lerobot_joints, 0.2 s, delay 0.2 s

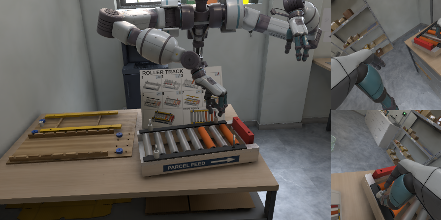R joints 115 40 -114 107 67 -36 36, 704 -30 982, 1 1 -100, 71 70 2, 12, tips 21 35 153, 23 81 155, 9 54 91. L joints 37 69 5 135 66 -94 40, 525 378 1179, 0 0 -100, -100 0 0, 119, tips 21 14 152, 30 -130 154, 6 -130 154. Torso joints 512. Base. Camera 1812 -272 1512, -91 1 -42, 4 100 -5
{"right_j1.pos": 115.2, "right_j2.pos": 40.0, "right_j3.pos": -113.8, "right_j4.pos": 107.1, "right_j5.pos": 66.7, "right_j6.pos": -36.0, "right_j7.pos": 36.1, "right_grip.pos": 10, "right_thumb_x.pos": 21.2, "right_thumb_y.pos": 35.1, "right_thumb_z.pos": 152.9, "right_index_x.pos": 23.1, "right_index_y.pos": 81.1, "right_index_z.pos": 154.8, "right_middle_x.pos": 9.0, "right_middle_y.pos": 54.0, "right_middle_z.pos": 90.7, "left_j1.pos": 36.7, "left_j2.pos": 68.8, "left_j3.pos": 5.0, "left_j4.pos": 135.4, "left_j5.pos": 65.6, "left_j6.pos": -94.2, "left_j7.pos": 40.1, "left_grip.pos": 100, "left_thumb_x.pos": 21.4, "left_thumb_y.pos": 13.7, "left_thumb_z.pos": 151.9, "left_index_x.pos": 29.9, "left_index_y.pos": -129.6, "left_index_z.pos": 153.6, "left_middle_x.pos": 5.8, "left_middle_y.pos": -130.1, "left_middle_z.pos": 154.5, "t1.pos": 512.1, "forward.pos": 0.0, "left.pos": 0.0, "turn_left.pos": 0.0}

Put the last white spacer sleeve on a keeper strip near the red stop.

{"right_j1.pos": 119.1, "right_j2.pos": 48.6, "right_j3.pos": -113.9, "right_j4.pos": 114.1, "right_j5.pos": 62.6, "right_j6.pos": -42.2, "right_j7.pos": 46.1, "right_grip.pos": 13, "right_thumb_x.pos": 21.3, "right_thumb_y.pos": 33.2, "right_thumb_z.pos": 152.9, "right_index_x.pos": 22.1, "right_index_y.pos": 83.1, "right_index_z.pos": 154.8, "right_middle_x.pos": 9.0, "right_middle_y.pos": 54.0, "right_middle_z.pos": 92.7, "left_j1.pos": 37.1, "left_j2.pos": 68.9, "left_j3.pos": 4.9, "left_j4.pos": 135.6, "left_j5.pos": 65.7, "left_j6.pos": -94.3, "left_j7.pos": 40.3, "left_grip.pos": 100, "left_thumb_x.pos": 21.3, "left_thumb_y.pos": 13.5, "left_thumb_z.pos": 151.9, "left_index_x.pos": 30.0, "left_index_y.pos": -129.6, "left_index_z.pos": 153.6, "left_middle_x.pos": 5.8, "left_middle_y.pos": -130.1, "left_middle_z.pos": 154.5, "t1.pos": 511.2, "forward.pos": 0.0, "left.pos": 0.0, "turn_left.pos": 0.0}
